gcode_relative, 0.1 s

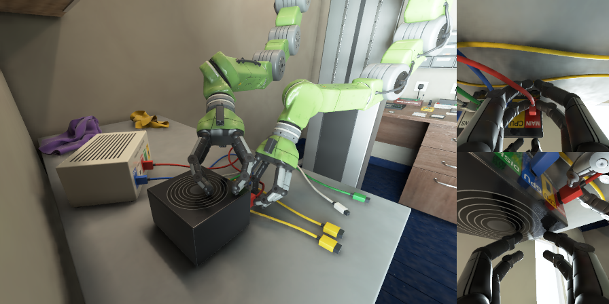R 708 81 116, 48 53 -70, -74 67 0, 33, tips 18 -24 146, 18 25 145, -18 25 146, -18 -25 146. L 608 85 34, 59 1 -81, 1 100 1, 0, tips 19 8 146, 18 -8 147, -18 -11 143, -18 11 143. Base. Camera 913 319 325, -62 -66 -41, -72 69 -2

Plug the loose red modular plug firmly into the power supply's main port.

T1 G91 G1 X-0.8 Y0.5 Z0.0 A0.0 B0.0 C0.0 S33.7
T2 G91 G1 X2.5 Y0.1 Z1.0 A0.0 B0.0 C0.0 S0.1
